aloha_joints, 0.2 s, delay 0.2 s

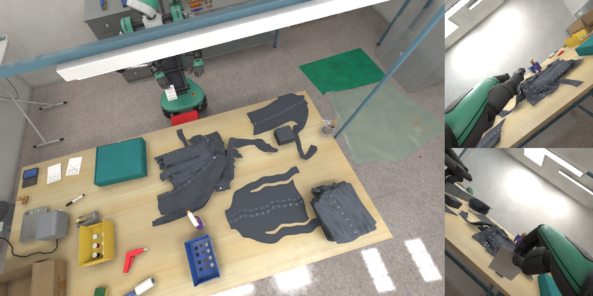R joints 61 41 -68 117 -7 -54 71, 583 -12 227, 65 22 -73, 69 24 69, 0, tips 14 43 124, 20 54 125, 3 53 124, -12 49 121, -27 52 110. L joints 34 71 -32 125 18 -40 59, 571 236 238, 58 -11 -80, -79 14 -59, 0, tips 64 -95 80, 23 -80 105, 5 -84 111, -13 -78 105, -31 -68 91. Torso joints 229. Base. Camera 1832 205 1450, -44 4 -90, 25 96 -8
[0.595, 1.237, -0.562, 2.187, 0.311, -0.697, 1.031, 0.00, 0.064, -0.095, 0.080, 0.023, -0.080, 0.105, 0.005, -0.084, 0.111, -0.013, -0.078, 0.105, -0.031, -0.068, 0.091, 1.066, 0.707, -1.187, 2.047, -0.130, -0.937, 1.245, 0.00, 0.014, 0.043, 0.124, 0.020, 0.054, 0.125, 0.003, 0.053, 0.124, -0.012, 0.049, 0.121, -0.027, 0.052, 0.110, 0.229, 0.000, 0.000, 0.000]

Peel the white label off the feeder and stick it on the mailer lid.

[0.596, 1.236, -0.563, 2.187, 0.311, -0.698, 1.030, 0.00, 0.064, -0.095, 0.080, 0.023, -0.080, 0.105, 0.005, -0.084, 0.111, -0.013, -0.078, 0.105, -0.031, -0.068, 0.091, 1.065, 0.708, -1.187, 2.047, -0.130, -0.936, 1.246, 0.00, 0.015, 0.053, 0.120, 0.020, 0.047, 0.122, 0.004, 0.047, 0.120, -0.012, 0.050, 0.121, -0.027, 0.052, 0.110, 0.229, 0.000, -0.122, -0.001]
